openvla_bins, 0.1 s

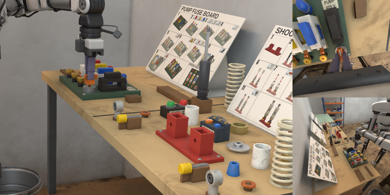R -179 -71 1541, -6 96 28, 44 27 -85, 11. Base. Camera 1208, 6 -96 -28

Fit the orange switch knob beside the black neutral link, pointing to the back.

128 132 129 128 128 129 1 128 128 128
